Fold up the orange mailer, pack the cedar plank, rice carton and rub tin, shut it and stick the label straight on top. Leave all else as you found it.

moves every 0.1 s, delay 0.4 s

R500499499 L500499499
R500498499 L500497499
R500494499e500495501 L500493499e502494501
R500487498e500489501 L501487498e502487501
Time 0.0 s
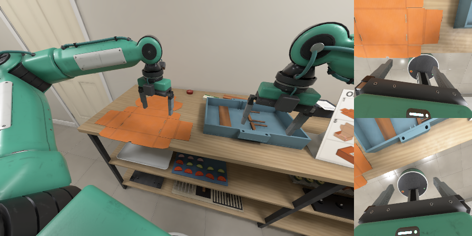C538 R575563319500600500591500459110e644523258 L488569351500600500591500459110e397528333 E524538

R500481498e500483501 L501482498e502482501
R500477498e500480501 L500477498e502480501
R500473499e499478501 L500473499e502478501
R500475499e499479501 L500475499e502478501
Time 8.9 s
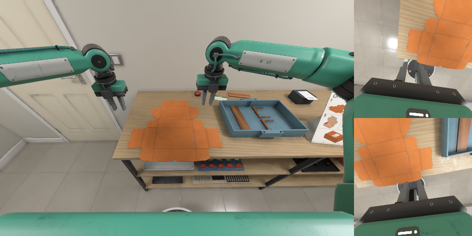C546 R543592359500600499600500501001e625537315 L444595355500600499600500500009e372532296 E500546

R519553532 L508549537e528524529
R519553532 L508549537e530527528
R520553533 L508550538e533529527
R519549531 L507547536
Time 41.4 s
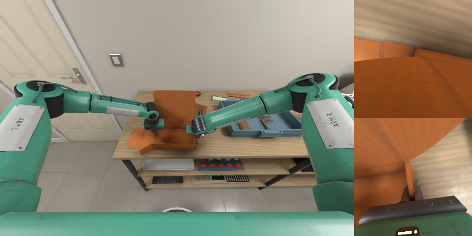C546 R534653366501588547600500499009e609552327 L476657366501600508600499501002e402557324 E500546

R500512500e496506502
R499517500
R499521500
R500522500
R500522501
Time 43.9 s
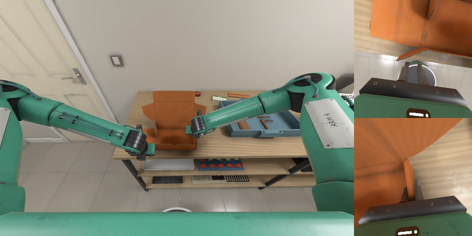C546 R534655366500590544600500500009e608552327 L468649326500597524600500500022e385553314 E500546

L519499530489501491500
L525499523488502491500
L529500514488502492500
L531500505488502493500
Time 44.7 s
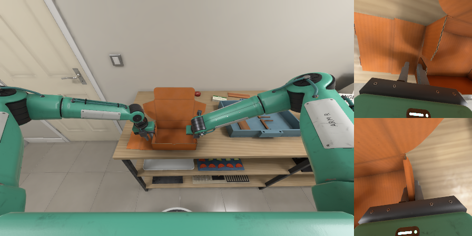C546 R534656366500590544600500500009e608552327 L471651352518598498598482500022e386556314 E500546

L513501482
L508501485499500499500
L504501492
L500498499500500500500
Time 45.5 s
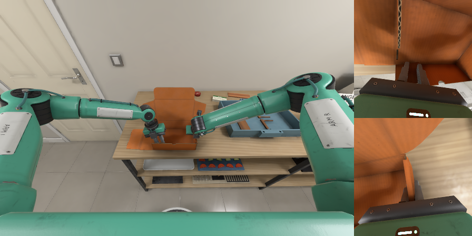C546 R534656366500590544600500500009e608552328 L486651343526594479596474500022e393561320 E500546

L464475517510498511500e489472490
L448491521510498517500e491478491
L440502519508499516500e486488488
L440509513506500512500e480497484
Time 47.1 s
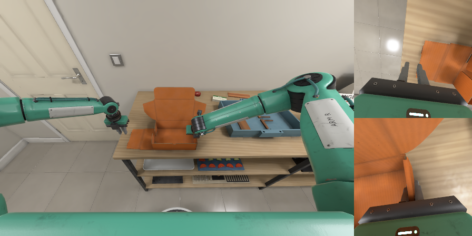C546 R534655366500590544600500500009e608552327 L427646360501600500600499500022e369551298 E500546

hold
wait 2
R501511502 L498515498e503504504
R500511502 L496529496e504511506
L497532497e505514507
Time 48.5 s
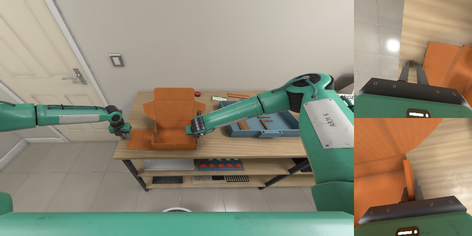C546 R534656367500590544600500500009e608553328 L427659360500600500600500500020e371556302 E500546

L512482500500500476500
L517477500500500474500
L522474500500500475500
L528474500501500476500
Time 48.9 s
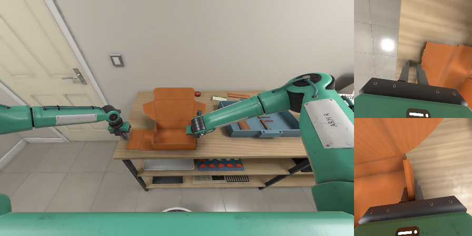C546 R534656366500590544600500500009e608553328 L429658359512599500599488501020e369557299 E500546

L530477500501500479500e495507492
L520487500500500487500
L509494500
hold
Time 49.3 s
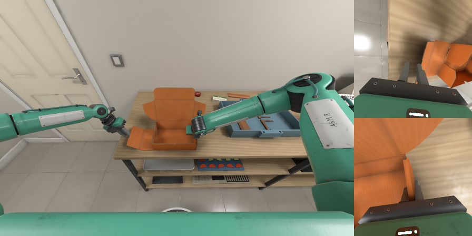C546 R534656366500590544600500500009e609553328 L435647359548588500588452500021e361563287 E500546

hold
L502500500
L497503500500500505500
L484508500500501516500
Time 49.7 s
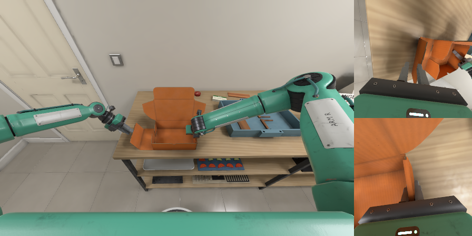C546 R534655366500590544600500500009e608552328 L440643359558582500582442501022e360563286 E500546

L473514499500501527500
L470520499499500532500
L476522500500500530500e518484525
L486523501500500523500
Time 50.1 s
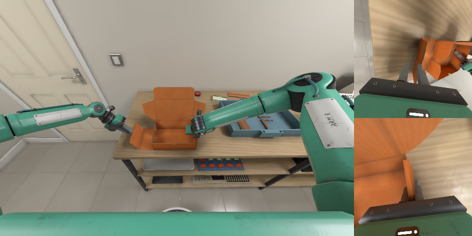C546 R534655366500590544600500500009e608552328 L437644359549587500587451500022e361561287 E500546

L497521501500500514500
L506515500
L513503500500500496500
L519490500500500483500
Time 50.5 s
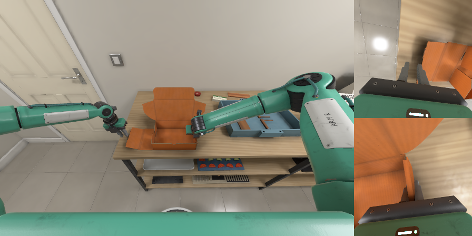C546 R534655366500590544600500500009e608552328 L427654359512599500599488500022e366555296 E500546

L524481500500500473500
L531475500501500467500
L535473500501499467500
L535472501500499470500e492515487
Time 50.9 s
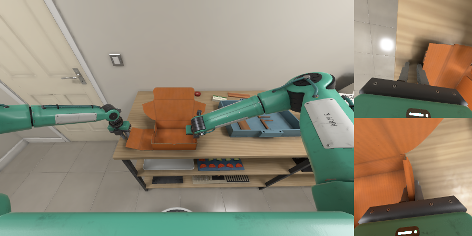C546 R534655366500590544600500500009e608552327 L430657359512599500599488500021e369557299 E500546

L529476501500500477500
L517486501501500488500
L507495500
L503499500500500499500
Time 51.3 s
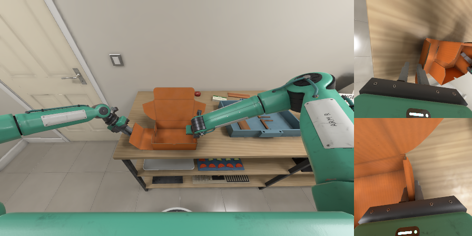C546 R534655366500590544600500500009e608552328 L444645359559581500581441501022e362564288 E500546

hold
L501500500
L503499500500500499540
L511496500500500495540
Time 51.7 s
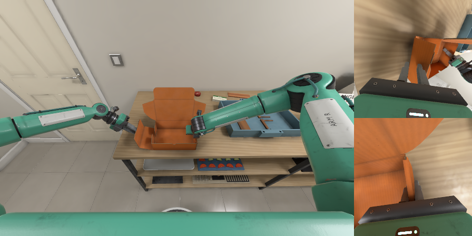C546 R534655366500590544600500500009e608552328 L448641359567574500574433500022e361566287 E500546

L522493501501500491528
L532493502502498491500
L538494503504495493500
L540497505506493499500e510497515
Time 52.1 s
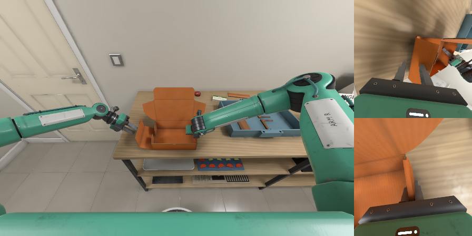C546 R534655366500590544600500500009e608552328 L450640359569572500572431500058e361567287 E500546

L537501506507492505500e514484522
L532503506508492512500
L527505506508492516500
L522504506508493518500
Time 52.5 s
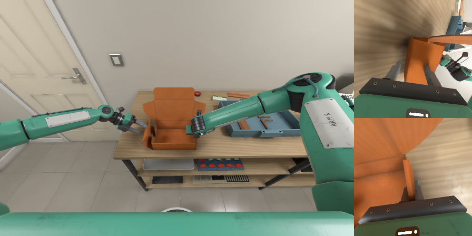C546 R534656366500590544600500500009e608552328 L464638360575565508566424500064e364569291 E500546

L516503505508495520500
L512502505507496522500e538469529
L508503506508495524500e528499522
L505505507510495527500e529511523
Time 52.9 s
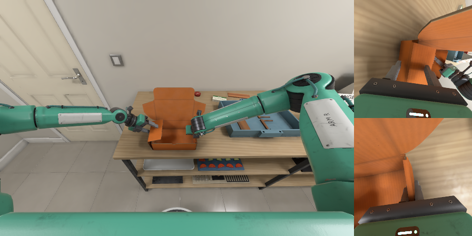C546 R534656366500590544600500500009e608553328 L475639362562575522577437500064e370558301 E500546

L501506507511496529500e537505526
L498507507510498527500e541497525
L497507506507499521500
L497504504503499512500
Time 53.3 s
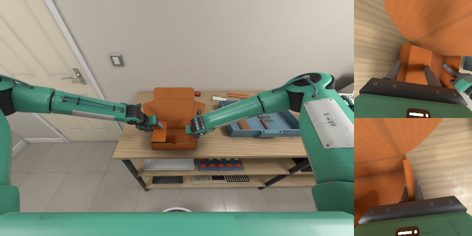C546 R534655366500590544600500500009e608552328 L480641365528588537595470499064e388545315 E500546

hold
hold
hold
hold
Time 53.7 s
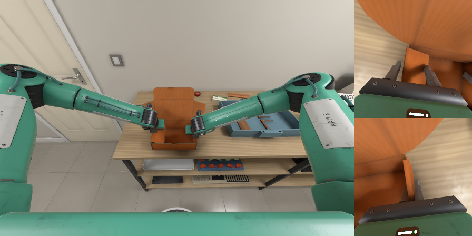C546 R533656366500590544600500500009e607552328 L479643367501588547600499500064e401544323 E500546

L497511499500500500486e496515500
L495521499e491529499
L494526500
L495523500
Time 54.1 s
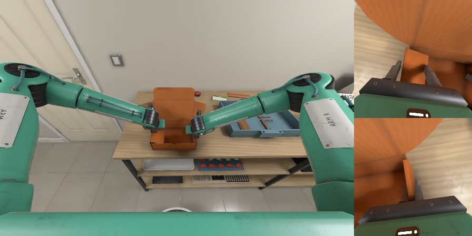C546 R533656366500590544600500500009e608553328 L479643367500588547600499500064e401544323 E500546

L498514500
hold
hold
L497502500500500501460
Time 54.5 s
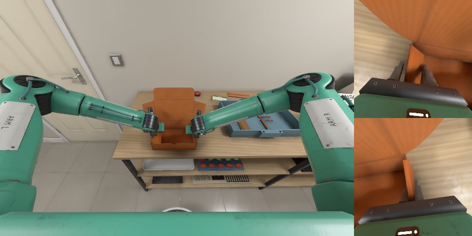C546 R534656366500590544600500500009e608552328 L477652367501588547600499500050e399554323 E500546

L495503500500500501460
L493502500500500501460
L492501501500500500470
L498500500
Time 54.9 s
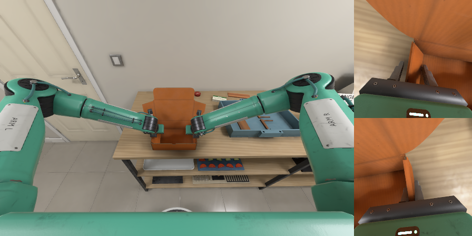C546 R533656366500590544600500500009e608553328 L477653367501588547600499500050e399555323 E500546

hold
L501499500
L501499500500500500500
hold
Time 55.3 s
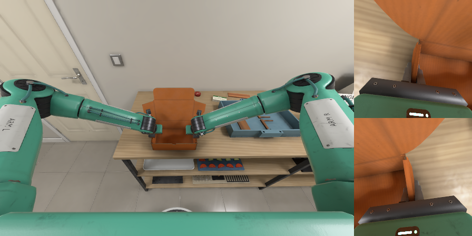C546 R534656366500590544600500500009e608552328 L475653367501588547600499500009e397555322 E500546

hold
L501500500
L501502500
L501507500
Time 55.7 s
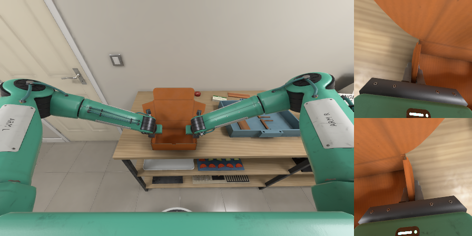C546 R533656366500590544600500500009e608552328 L474653366500588547600500500008e397555322 E500546

L501512500
L501518500
L501524500e507513504
L501526500499500500509
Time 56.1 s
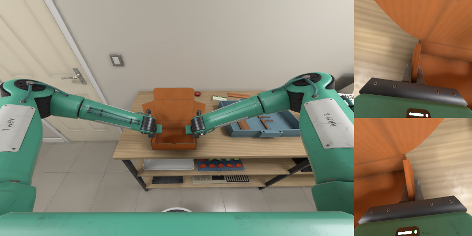C546 R534656366500590544600500500009e608553328 L474653367500588547600500500008e397555322 E500546

L501526500
L500523501
hold
L500520502
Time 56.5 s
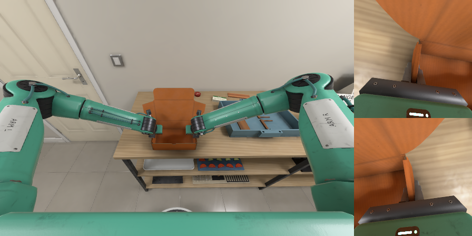C545 R534656367500590544600500500009e608553329 L475654368500588548600500500009e398556324 E500546

hold
hold
hold
L500506502504500500512
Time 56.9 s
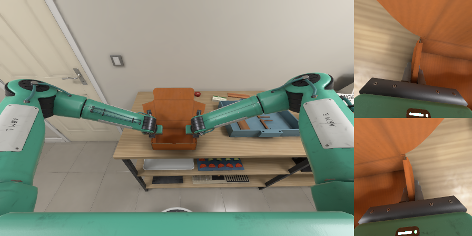C545 R533656367500590544600500500009e608553329 L475656367500590544600500501010e399556324 E500546

L500491502503500500500
L501473497501501500500e495482496
L501457490497501500500
L501451485493501500500
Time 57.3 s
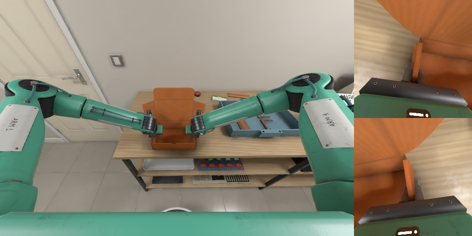C546 R533656367500590544600500500009e608553329 L474656367500590543600500501015e398555323 E500546

L497455487492501498500
L481467499494501489500e462486472
L463482510497500478500e439505454
L454490519499500473500e435518446
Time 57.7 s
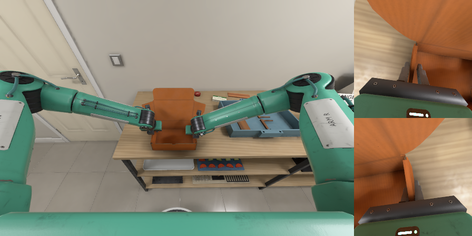C546 R533656366500590544600500500009e608553328 L475641363501592539600499499022e395545320 E500546

L456492526499500472500e448524451
L466494536500500473500e469526468
L480498544501499476500
L506499542501499483500
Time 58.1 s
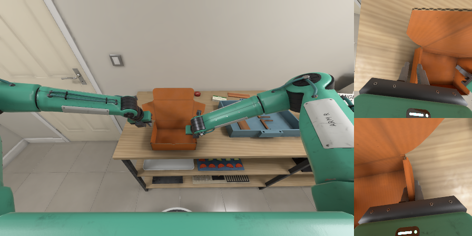C546 R534656366500590544600500500009e608552328 L462631365525591534597474499022e374545303 E500546

L528499530501499490500
L530499509504498499500e515495518
L519499490508495505500e508477508
L516500478510494507500e506472504
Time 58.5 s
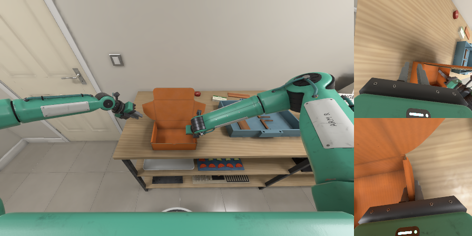C546 R534655366500590544600500500009e609552328 L454629382554577534582443500022e367556296 E500546

L518502476510495509500e504489503
L519502480510495512500e504509505
L517501482511494514500e503517506
L518498481512494516500
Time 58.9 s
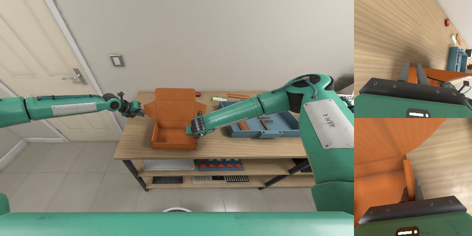C546 R535656366502590543600499497009e608553328 L461628381550575544583445499021e370550299 E500546

L520494478513495517500
L526493480512496515500
L530495485509498511500
L531497493504499507500e532500528
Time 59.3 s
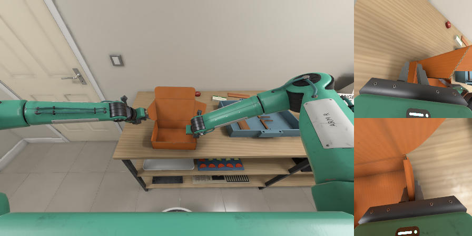C546 R534656366501590544600500499009e608553328 L467628373532574559592462499022e371554301 E500546

L528499501499500504500e529493524
L523500512496501502500
L518500519495502501500
L513499524495502500500
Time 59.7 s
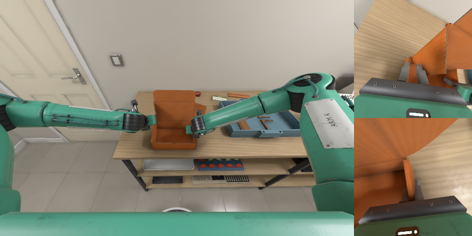C546 R534656366499590544600501500009e608553327 L477626367517571569597477499021e381556311 E500546

L508499523496502500500
L504499517497501500500
L501499509e503496502
L500500503e501498501
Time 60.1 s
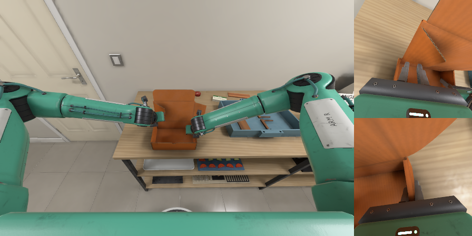C546 R533655366500590544600500500009e608552328 L484626374517576563598479499022e390553317 E500546

L499500495e498500499
L497501477e494501496
L494500459499500501500e488499492
L489498449494501504500e486494490
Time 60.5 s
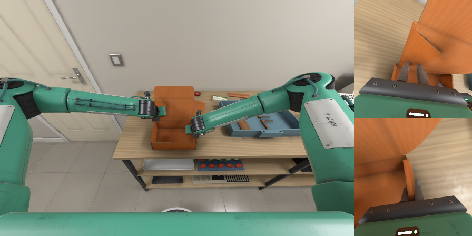C546 R534656366500590544600500499009e608552328 L485626378517577561598479499022e392552318 E500546

L484500451489502508500e491486492
L479510464485502514500
L478518477485501516500
L486514490490500511500
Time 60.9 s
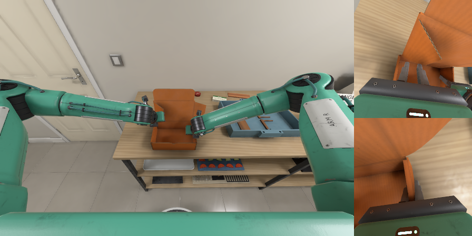C546 R534656366500590544600500500009e608553328 L483626364516580558598481499022e387551315 E500546

hold
hold
hold
hold
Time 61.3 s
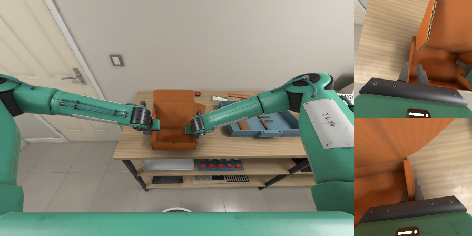C546 R533656366500590544600500500009e608553328 L475631353501590543600499499022e388547315 E500546

hold
L500500500
L499501500
hold
L500500500
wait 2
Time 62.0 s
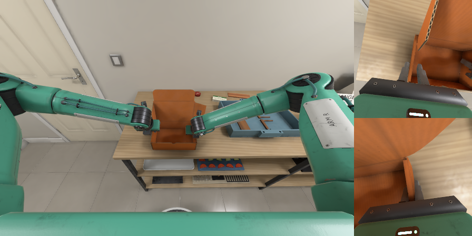C546 R533656366500590544600500500009e608553328 L474631353501591542600500499022e388547315 E500546

L500514501
L500535503e507519507
L500549504
L501552504
L500539503
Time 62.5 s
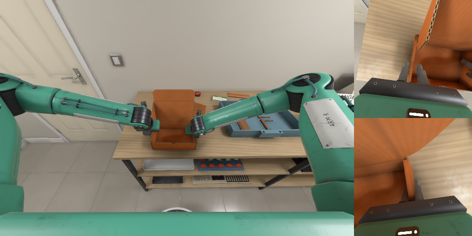C546 R533656366500590544600500500009e608553328 L474633353501591542600500499022e388548316 E500546

L500518501
hold
hold
hold
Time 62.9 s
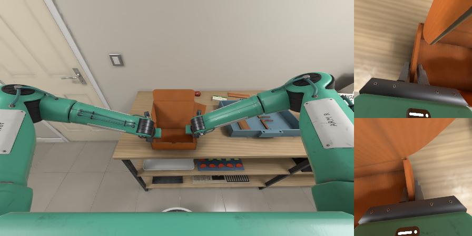C546 R533655366500590544600500500009e608552328 L474651355500591542600500499022e391557318 E500546

L500500500
R502509501504500500513 L500500500500500500478
R502501501
R502489500
R501472496500500500500
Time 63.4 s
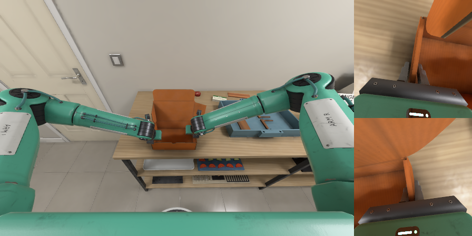C546 R533655366500590544600500500009e608552328 L474654355501591542600500499022e392560319 E500546

R499457491495500500500
R499451489492500500500
R504455491492500502500 L500501498
R522469501495500512500 L500506500e505501503
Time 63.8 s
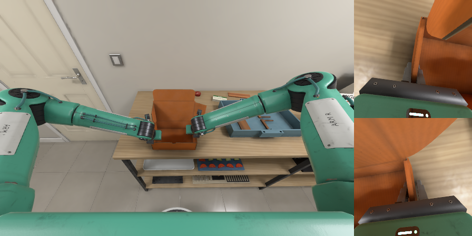C546 R534654366500589545600500500022e609551327 L474653355501591542600500499009e392560318 E500546

R540482511498500522500 L500509500
R549490519499500528500e572519451 L501510501
R545492526499500528500
R533495537500500527500
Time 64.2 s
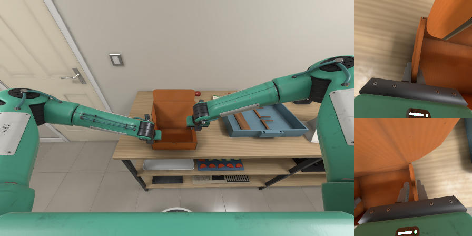C546 R534635362499593536600501500022e613539322 L475653354501591542600499499009e392560318 E500546

R518498544501500524500
R492499541501500517500
R472499529502501509500
R471499508505503500500e483489517
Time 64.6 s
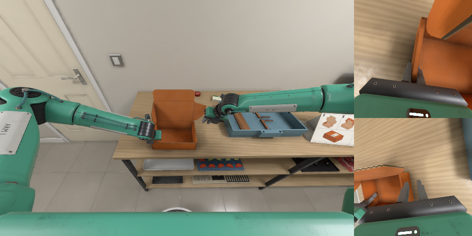C546 R553629372462586533591540499022e643548302 L474654356500591542600500499009e392560319 E500546

R482499489508505495500e488472509
R489498479509506493500e494480503 L499510500
R488499478510506490500e501503500
R487498479512507487500
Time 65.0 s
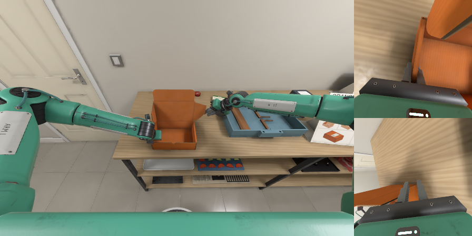C546 R549629387445576536581559499022e640553306 L474654355500591542600500499009e392560319 E500546

R483497480513507484500
R479495478514506482500
R476494479513505483500
R472495482510504486500
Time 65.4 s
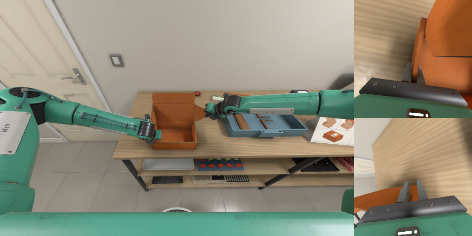C546 R545628379458575550587549500022e640551307 L474654356500590543600500499009e392560319 E500546

R470497488506502490500
R470499496501500494500e466497523
R472501506497498497500e471494518
R479501516495498499500
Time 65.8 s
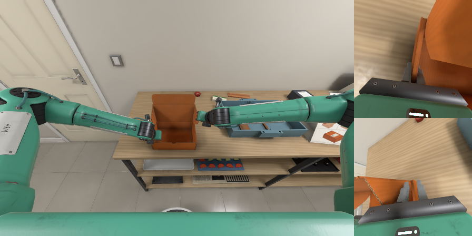C546 R537627370480572567596528499021e630554315 L474654355502590543600499498009e392560319 E500546

R485500522494498500500
R490500525495498500500
R495499521496499500500
R499499514
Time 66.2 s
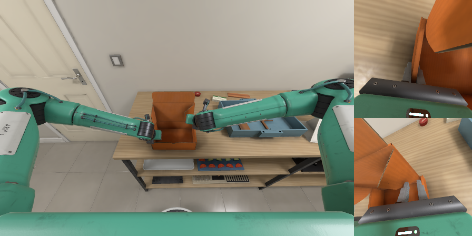C546 R526627371485573567598520499022e619552322 L474654355501590543600499499009e392560319 E500546

R500500507
R500501501
R502501489
R504500470
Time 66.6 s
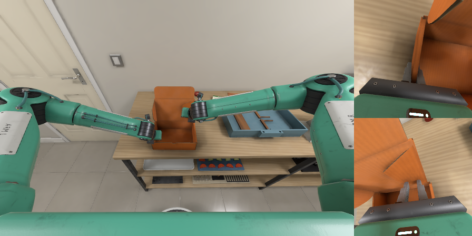C546 R523626379484577561598520500022e615551324 L475654355501590543600500499009e392560319 E500546

R508499455497500498500
R513498448492499494500e510486493
R518503455487498489500e503481496 L499510500
R522515468484498485500e494485501
